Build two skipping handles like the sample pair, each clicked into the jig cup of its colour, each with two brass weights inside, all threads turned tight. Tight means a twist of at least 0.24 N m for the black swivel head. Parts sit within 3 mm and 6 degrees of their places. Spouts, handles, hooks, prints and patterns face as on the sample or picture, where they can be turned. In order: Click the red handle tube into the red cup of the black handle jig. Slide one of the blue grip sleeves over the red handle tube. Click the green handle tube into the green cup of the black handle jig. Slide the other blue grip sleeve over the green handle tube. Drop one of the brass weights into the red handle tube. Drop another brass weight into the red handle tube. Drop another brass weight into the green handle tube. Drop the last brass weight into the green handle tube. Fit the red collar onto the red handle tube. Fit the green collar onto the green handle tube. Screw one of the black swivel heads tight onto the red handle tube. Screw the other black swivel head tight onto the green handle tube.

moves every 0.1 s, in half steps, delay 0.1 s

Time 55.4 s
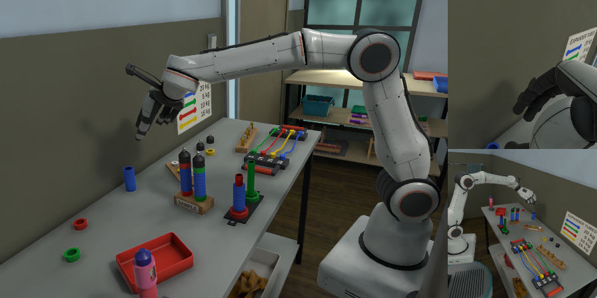C524 R432592485456590507499492600044t521534676i534599678m509599678r486557594l470555584e568532434

R445554510491508481500
R457558509493506481500
R466560507494504484500
R478558505496502489500
R491546505498502495500
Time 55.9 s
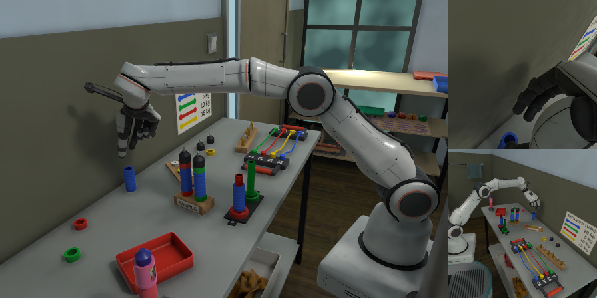C524 R422607487473596502504499600044t521534676i534599678m509599678r486557594l470555584e545552437

R499532502
R502518501500500500500
hold
R502498501
hold
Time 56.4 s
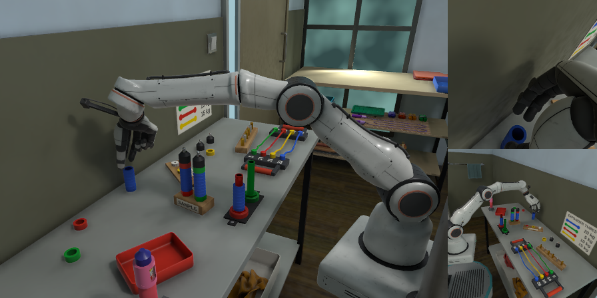C524 R421614487474597502505500600044t521534676i534599678m509599678r486557594l470555584e544553437

hold
hold
hold
R504496500
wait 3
R508506501
R514518504
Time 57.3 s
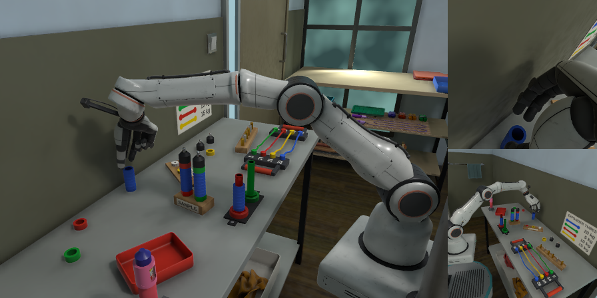C524 R422615487475597502505500600044t521534676i534599678m509599678r486557594l470555584e544553437

R514532504
R510540502
R506540501
R504532502
R504520502
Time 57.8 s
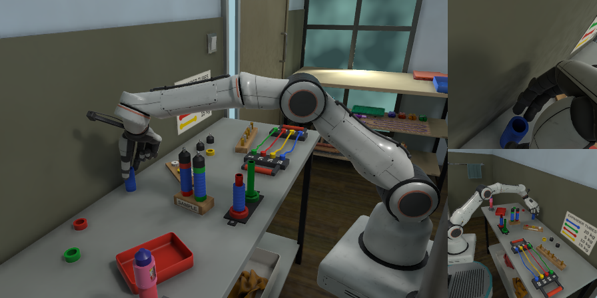C524 R423625488474597502505499600044t521534676i534599678m509599678r486557594l470555584e545552438

R503510499
R503502499
hold
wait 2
Rt500505500i500496500m500495500
hold
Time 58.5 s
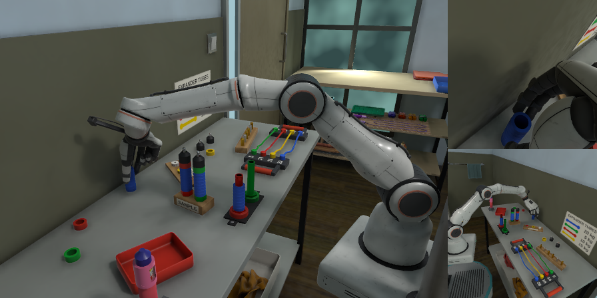C524 R423627488474597502505499600044t521534676i534599678m509599678r486557594l470555584e545552438

R502500501i500495500m500495500
Rt500504500i500496500m500495500
Ri500495500m500495500
Rt500504500i500495500m500495500
Rt500504500i500495500m500495500
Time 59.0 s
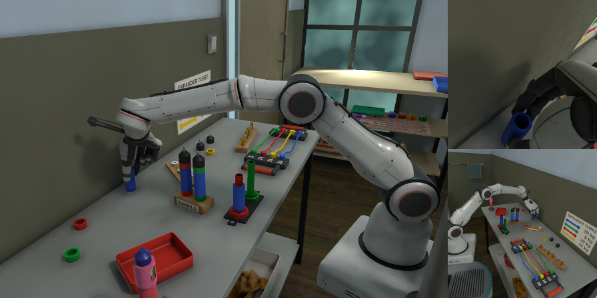C524 R423627488474597502505499600029t521540677i534591678m509590678r486557594l470555584e545552438

Rt500499500i500499500m500499500
Rt501503499i500499499m500499499r500500499
Rt501508498i499498499m500498499r500500496l500501497
R503494499t501511498i499496499m500497499l501500496
R504480500r500500496l501501496
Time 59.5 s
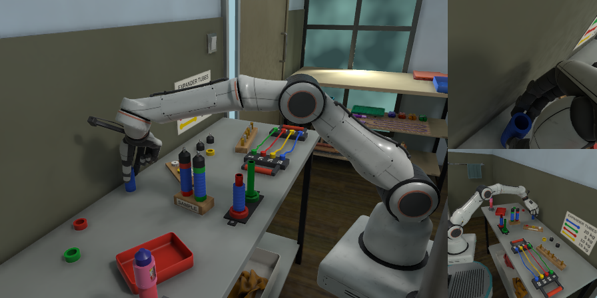C524 R423627488474597502505500600026t521542676i534590678m509589678r486557592l470556583e545552438

R504462500i499494499m500495498r500500496l501501496
R506440501r500500496
R510422498r500501496l500501497
R521406496500502500500r500501496l500501497
R533398495
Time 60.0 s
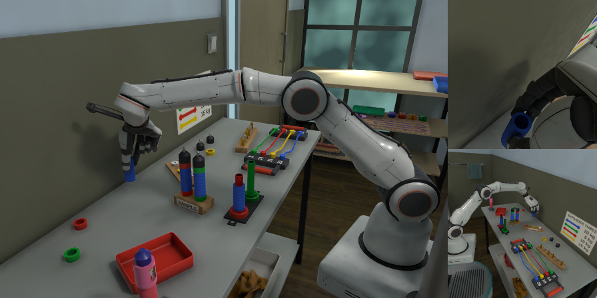C524 R425613488474597502505500600026t521542677i533590678m509589678r486558585l470557577e548548437

R547398493500504500500r499501496l500501497
R561404490500506500500
R572416486500506500500
R584424485r500502498l500501498
R591434482499504497500
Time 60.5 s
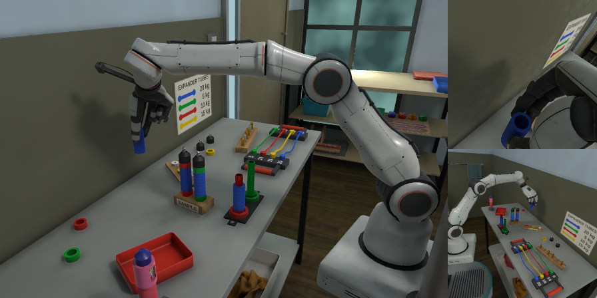C524 R439588485473596503509499600026t521542677i533590678m509589678r486558581l469559573e563535434

R596444482499506497500
R600456482501506498500
R608464480501506498500
R610472479499506497500
R610480479499506497500
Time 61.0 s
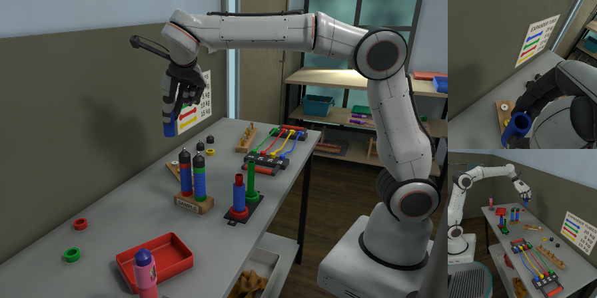C524 R466574480473596505514499599026t521542677i533590678m509589678r486560580l469560572e589523430

R609488481499506497500
R612494480499506497500
R612502480499506497500
R610510479500506496500
R608522480500504496500
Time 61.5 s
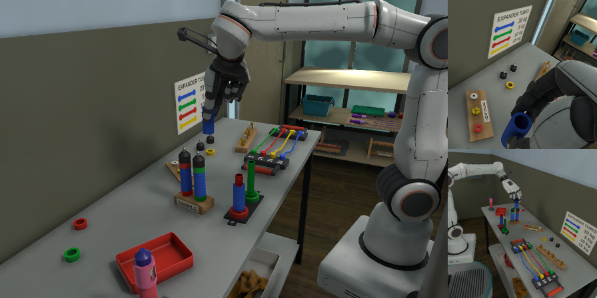C524 R496573475473596506519499598026t521542677i533590678m509589678r486560580l469560572e617520427

R605532481499504497500
R590542486499504497500
R569550487
R543556491
R523552497
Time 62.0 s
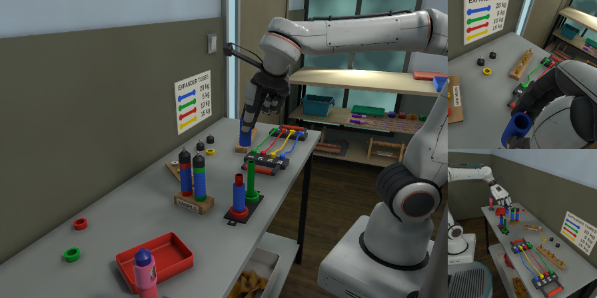C524 R519583470473596507521499598026t521542677i533590678m509589678r486560580l469560572e638523426

R509542500
R502528501
R502514501
hold
hold
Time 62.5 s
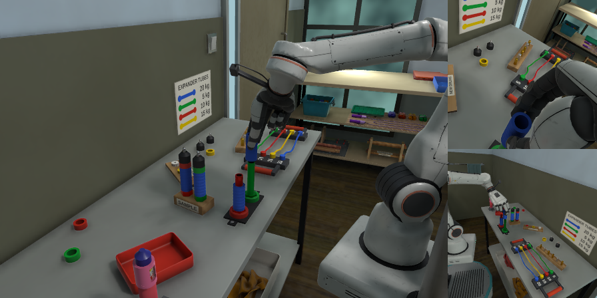C524 R521591470474596507522499598026t521542677i533590678m509589678r486560580l469560572e638524426

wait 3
R500500500
R497500501
R499500502
hold
hold
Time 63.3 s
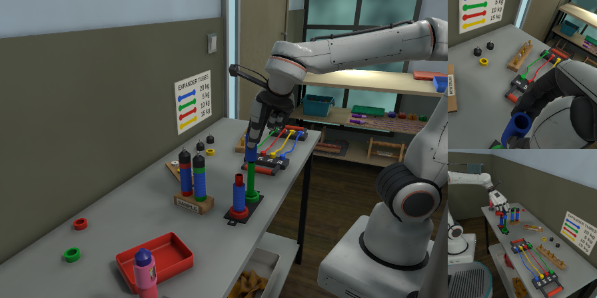C524 R520591470474596507522499598026t521542677i533590678m509589678r486560580l469560572e638523426

hold
R502504501
R502508501
R502508501
R504506502
R503508503
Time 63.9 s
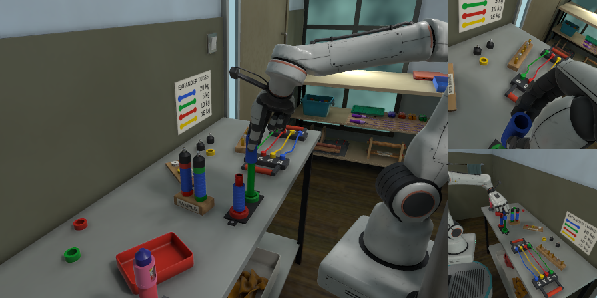C524 R521593470474596507522499598026t521542677i533590678m509589678r486560580l469560572e638523426

R503510503
R501510503
R500510500
hold
hold
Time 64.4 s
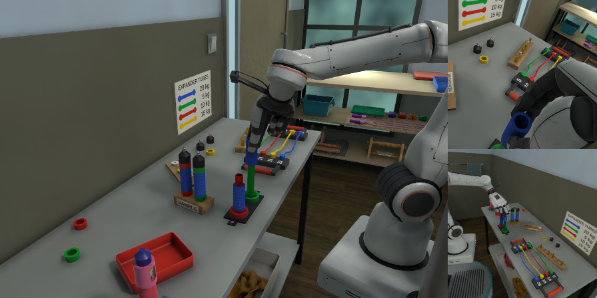C524 R521595470474596507522499598025t521542677i533589678m509589678r486560580l469560572e637523426

R502502501
hold
R502504501t501511497i499494498r499501500
R502510501t501516495i499491497m499493497l500500501
R502520501t501517495
R502536501m500492498l501500500
R500550500i499490498r500501499
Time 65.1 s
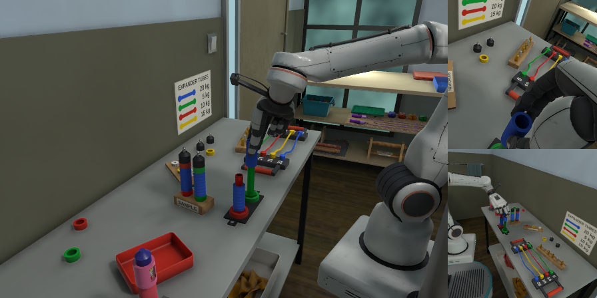C524 R521598470474596507521499598024t521543676i534589678m508588677r485561580l468560573e637523426

R500560500
R502566501
R502566501
R502564501
R502556501
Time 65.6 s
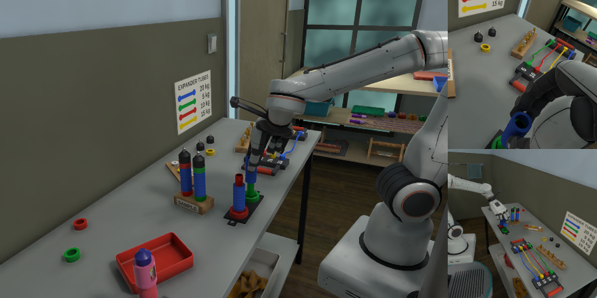C524 R521613470474596507522499598024t521543676i535588678m509588678r485561580l469560572e633522426

R502546501
R502536501
R500528500
R503518499t503517496i498491497
hold
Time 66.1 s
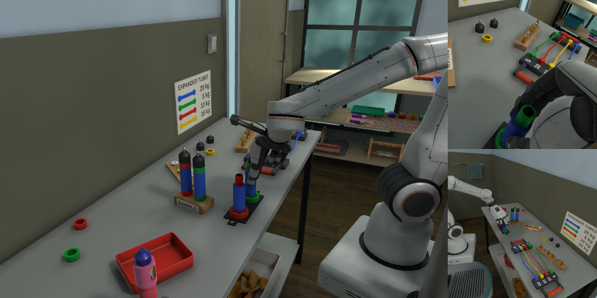C524 R521622470474596507522499598024t521543676i535588678m509588678r485561580l469560572e630522426

hold
R502506501t501513497i498493498m499494498
R502502501t500504499i499498499m500498499
R502500501t500499500i500501500m500501500
R502500501t500499500i500501500
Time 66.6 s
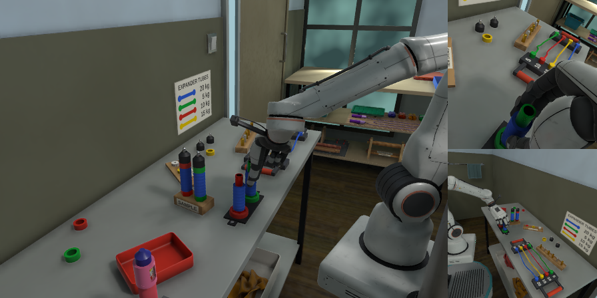C524 R521622470474596507521499598027t522541676i535590678m509589678r485561580l469560572e630522426

Rt500498500i500501500m500502500
Rt500498500i500502500m500503500
R500498500t500495500i500506500m500507500r500499502l500499502
Ri499505500r500500505
Rt500499500m500503500r500499506l501497507
Rr501495506l502496506
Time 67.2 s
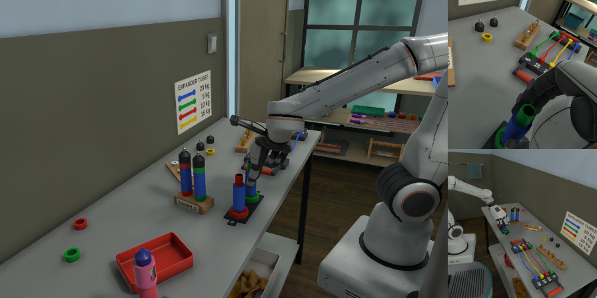C524 R521622470474596507522499598038t522537676i534596678m509596678r486560585l469557577e630522426

R502490501t500497500i500504500m500504500r500496506l501498507
R502474501r500499506l501499505
R502452501r500501505l500501504
R499434502r500500503l500500502
R501426518500498500500r500500502l500500501
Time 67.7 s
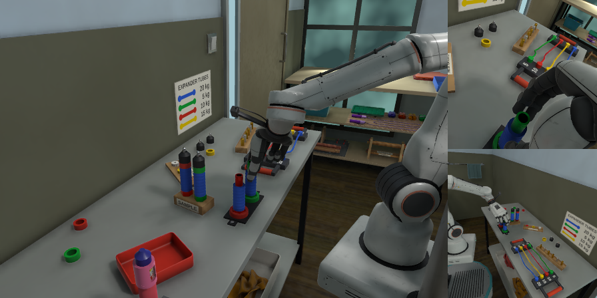C524 R521612470474596507522499598045t521534676i534600678m509600678r486557593l469556584e634523426

R502430545499494497500
R503450567499486497500
R501472581500476496500
R503490582501468494500
R502496578502464495500
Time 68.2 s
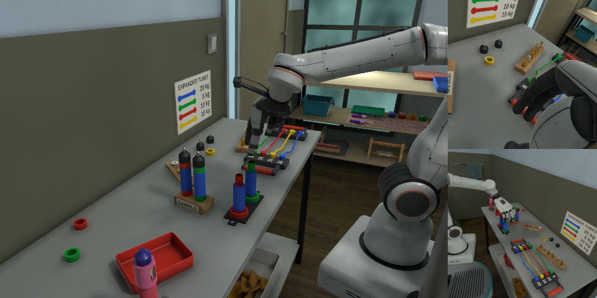C524 R521601489478598499500501600045t521534676i534600678m509600678r486557594l469555584e635523419

R503500571504464495500
R503502567504466495500
R503504563504468495500
R502504560503470497500
R501506555503472497500
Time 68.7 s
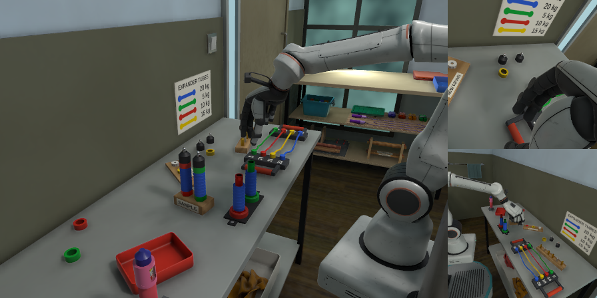C524 R522601506484599494468501595045t521534676i534600678m509600678r486557594l469555584e627522416

R500506553503474497500
R501506551503474497500
R502506549503474497500
R502508549505474498500
R502508549505474498500
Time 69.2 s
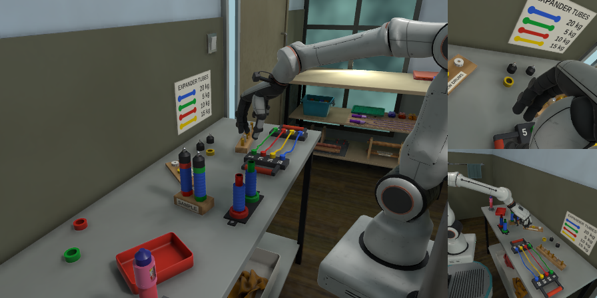C524 R522603518489599493447500585045t521534676i534600678m509600678r486557594l469555584e618520421

R501508551503474497500
R501510551503474497500
R503510552506472496500
R502510554506470496500
R501512555503468497500
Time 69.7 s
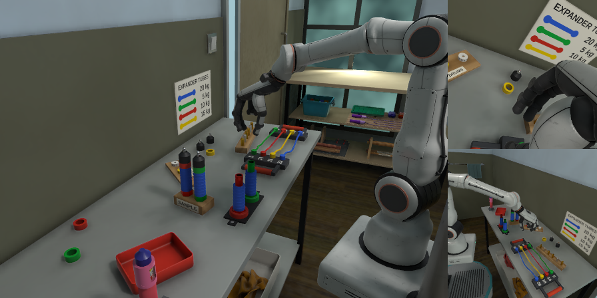C524 R522606534495600494424500565045t521534676i534600678m509600678r486557594l469555584e609520433

R502514560503466497500
R503514561505466498500
R503518563508464497500
R503522567508466497500
R503526571505470498500
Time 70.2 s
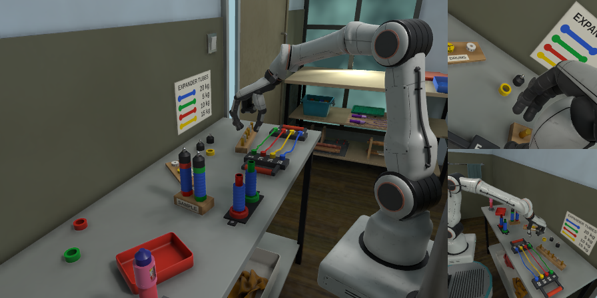C524 R523610550500600498408500539045t521534676i534600678m509600678r486557594l469555584e600524453

R504530565504476500500
R502532554504486502500
R502530534502494501500
R503524517502498501500
R500516504
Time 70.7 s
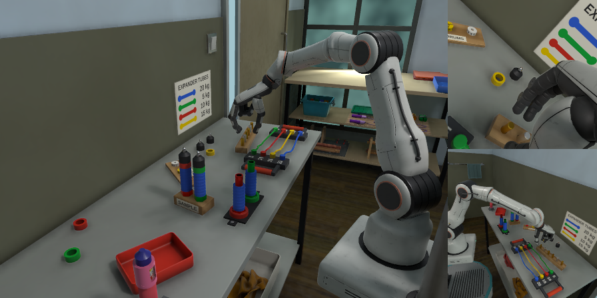C524 R523619563500600499404500527045t521534676i534600678m509600678r486557594l469555584e596531467

hold
hold
hold
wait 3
R502498496
hold
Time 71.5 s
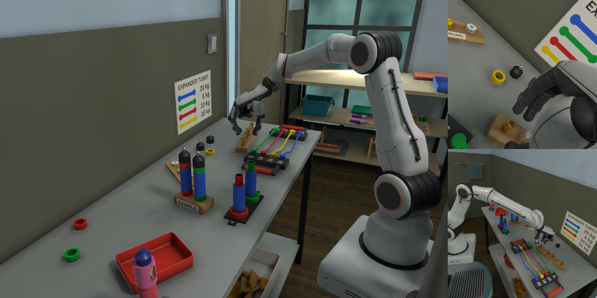C524 R523620563500600500404500527045t521534676i534600678m509600678r486557594l469555584e596531467

hold
hold
R496498498t500504500i500494500m500495500
R489500500
R484506502t500504500i500494500m500495500
R486512502t500503500i500494500m500495500
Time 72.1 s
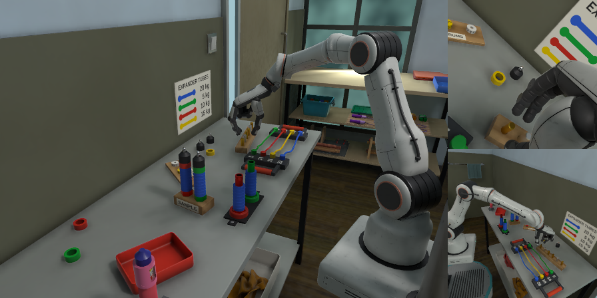C524 R521620563500600500404500527037t522537676i534595678m509595678r486557594l469555584e595531467

R491518500t500503500i500494500m500495500
R496524498t500503500i500494500m500495500
R499526497t500504500i500494500m500495500
R500522500t500504500i500494500m500495500
R501514498t500504500i499494500m500495500
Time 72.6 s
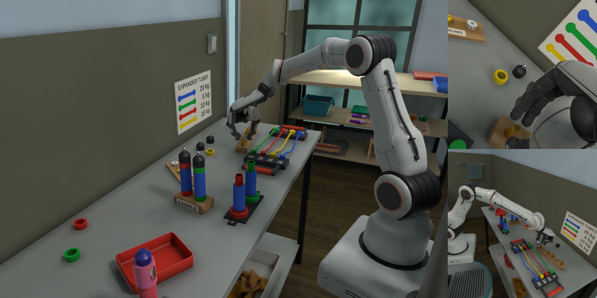C524 R519626564500600500404500527023t522542676i534585678m509587678r486557594l469555584e593533469

R503508499t500504500i499493500m500495500
Rt499504500i500493499m500495500
Rt499504500i500493499m500495500
Rt500504500m500495500
Rt500504500i500497500m500495500
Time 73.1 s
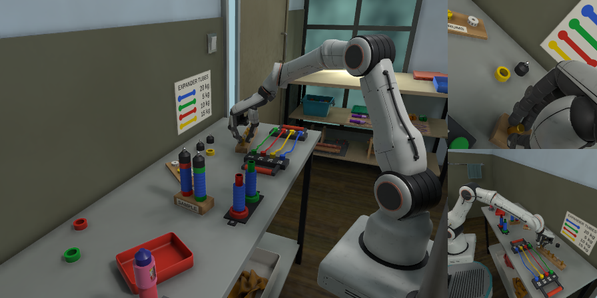C524 R519628564500600500404500527008t521548676i534575678m509580678r486557594l469555584e593533470

Rt500501500i499500500m500499500
Rt500504498i499498499m500498498r500500499l501500499
Rt501508497i499497498m500497497r500500496l501501496
Rt501510497i499495498m500496497
Rt501508498r500500496l501501496
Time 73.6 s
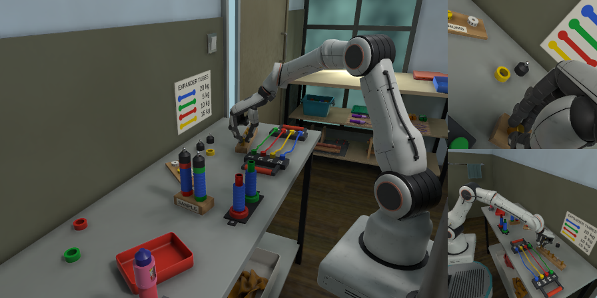C524 R519628564500600500404500527005t521550676i533574677m509578677r486557591l470556582e593533470

Rt500505499i499497499m499497499r500500496l501501497
Rt500504499r500500496l501501497
R501494498r500501496l500501497
R501482498t501505499r500501496l500501497
R500466496
